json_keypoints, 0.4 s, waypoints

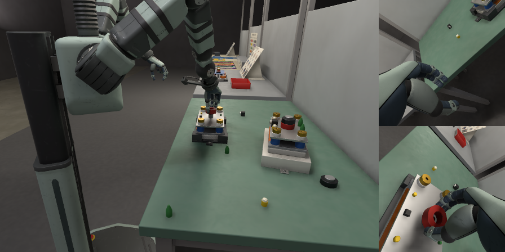R 479 -31 956, 0 0 -100, 76 65 0, 38, tips 13 14 105, 20 64 106, 5 64 105, -9 36 47. L 374 389 1015, 0 -1 -100, -94 34 -1, 37, tips 12 -15 105, 20 -64 105, 5 -64 105, -8 -34 55. Base. Camera 53 -863 1248, 34 86 -37, 93 -37 1
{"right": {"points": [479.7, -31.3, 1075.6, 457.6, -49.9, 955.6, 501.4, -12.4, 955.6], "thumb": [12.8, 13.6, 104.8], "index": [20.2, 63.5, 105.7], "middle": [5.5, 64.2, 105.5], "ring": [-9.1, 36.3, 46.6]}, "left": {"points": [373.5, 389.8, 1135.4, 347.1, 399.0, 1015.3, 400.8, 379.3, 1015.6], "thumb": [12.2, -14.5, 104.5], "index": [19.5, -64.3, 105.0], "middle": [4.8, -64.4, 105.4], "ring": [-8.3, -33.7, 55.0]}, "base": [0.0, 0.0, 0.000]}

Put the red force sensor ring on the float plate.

{"right": {"points": [479.2, -31.9, 1063.9, 463.5, -45.0, 943.8, 494.7, -18.2, 943.9], "thumb": [12.9, 20.2, 103.8], "index": [20.0, 60.5, 105.5], "middle": [5.5, 60.7, 104.5], "ring": [-8.5, 35.8, 48.1]}, "left": {"points": [373.1, 389.8, 1135.5, 346.8, 399.0, 1015.4, 400.5, 379.3, 1015.7], "thumb": [12.3, -14.2, 104.6], "index": [19.5, -64.4, 105.0], "ring": [-8.3, -33.7, 54.4]}, "base": [-0.1, -0.1, 0.000]}
